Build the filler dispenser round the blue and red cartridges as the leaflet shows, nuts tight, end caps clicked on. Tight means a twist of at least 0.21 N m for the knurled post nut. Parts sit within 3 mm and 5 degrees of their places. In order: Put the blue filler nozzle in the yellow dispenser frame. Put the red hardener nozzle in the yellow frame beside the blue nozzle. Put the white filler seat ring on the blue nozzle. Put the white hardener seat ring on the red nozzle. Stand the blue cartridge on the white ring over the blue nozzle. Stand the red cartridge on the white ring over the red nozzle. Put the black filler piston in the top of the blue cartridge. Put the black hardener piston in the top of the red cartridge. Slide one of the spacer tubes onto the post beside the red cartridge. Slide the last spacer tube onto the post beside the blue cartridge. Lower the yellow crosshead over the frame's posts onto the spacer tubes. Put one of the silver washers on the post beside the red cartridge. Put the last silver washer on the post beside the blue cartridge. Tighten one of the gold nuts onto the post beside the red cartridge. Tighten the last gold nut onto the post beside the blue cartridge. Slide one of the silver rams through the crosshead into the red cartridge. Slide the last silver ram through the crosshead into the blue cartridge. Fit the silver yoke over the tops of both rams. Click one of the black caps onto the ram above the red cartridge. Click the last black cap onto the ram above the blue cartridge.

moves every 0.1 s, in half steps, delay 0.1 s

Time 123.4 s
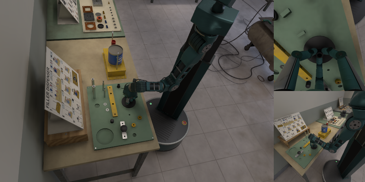C553 R525794446500600500568500427015t500484652i514508653m486508652e593757462

R496474513
R484458529500504500500
R468448550500508500500
R454442564500510500500t500511495i486492492m513493493
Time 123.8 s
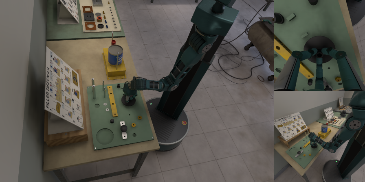C553 R524790449500600500567500426015t500484653i514508653m486508652e591756462

R445440570500508500500t500512494i484491491m515492492
R439440570t500513493i482490490m516491491
R438438568500502500500
R437436567
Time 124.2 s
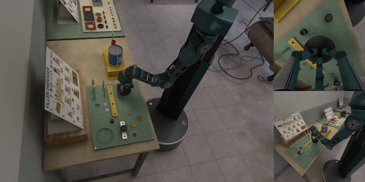C553 R513778463500600499563499422014t500485652i514508653m487508652e580753464

R435438565
R434440564501498501500
R432440565501496501500
R435440568501494501500
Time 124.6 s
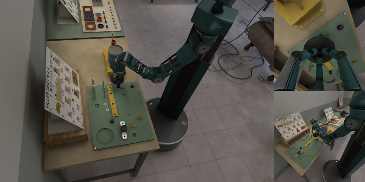C553 R500765476501600499563499422014t500485652i514508653m487508652e565745468

R437442570500494500500
R439444573500494500500
R441444577500494500500
R451446581
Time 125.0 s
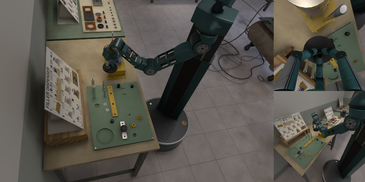C553 R487754490501600499566499425014t500485652i514508653m487508652e552733475

R463450586501496501500
R486462589
R514476592
R542488584
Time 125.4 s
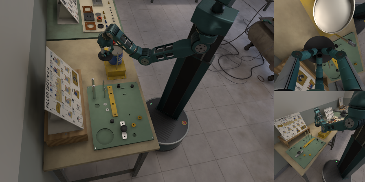C553 R479744508501600500568499427014t500485652i514508653m487508652e545722485

R567492569
R569498548
R555508531500502500500
R531512515
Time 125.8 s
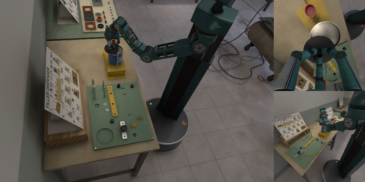C553 R490742523500600500568500427014t500485652i514508653m487508652e550727494

R513508504
R503502500
hold
hold
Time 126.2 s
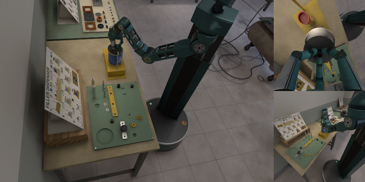C553 R494744525501600500568500427014t500485652i514508653m487508652e553729495

R505508514
R510516524500500497500
R508520523
R504514513
